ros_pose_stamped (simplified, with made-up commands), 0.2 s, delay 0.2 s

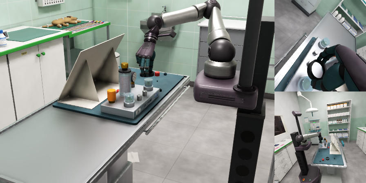R 378 81 156, 1 0 -100, 4 100 0, 50, tips 15 15 125, 24 80 126, 6 79 125, -10 43 56, -22 42 51. Base. Camera -77 1448 635, 32 -87 -37, -94 -35 0
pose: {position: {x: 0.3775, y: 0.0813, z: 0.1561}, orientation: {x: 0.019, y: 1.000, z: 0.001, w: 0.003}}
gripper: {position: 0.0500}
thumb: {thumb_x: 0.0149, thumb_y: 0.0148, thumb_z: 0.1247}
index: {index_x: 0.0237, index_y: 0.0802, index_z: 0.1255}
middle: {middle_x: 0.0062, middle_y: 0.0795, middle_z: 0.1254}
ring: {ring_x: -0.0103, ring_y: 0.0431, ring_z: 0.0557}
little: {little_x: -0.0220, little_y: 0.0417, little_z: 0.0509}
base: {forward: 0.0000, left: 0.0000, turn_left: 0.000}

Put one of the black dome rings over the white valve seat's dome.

pose: {position: {x: 0.3798, y: 0.1472, z: 0.1571}, orientation: {x: -0.155, y: 0.988, z: 0.003, w: 0.001}}
gripper: {position: 0.0351}
thumb: {thumb_x: 0.0151, thumb_y: 0.0263, thumb_z: 0.1235}
index: {index_x: 0.0230, index_y: 0.0742, index_z: 0.1253}
middle: {middle_x: 0.0063, middle_y: 0.0736, middle_z: 0.1244}
ring: {ring_x: -0.0108, ring_y: 0.0426, ring_z: 0.0560}
little: {little_x: -0.0214, little_y: 0.0413, little_z: 0.0515}
base: {forward: 0.0000, left: -0.0001, turn_left: 0.000}
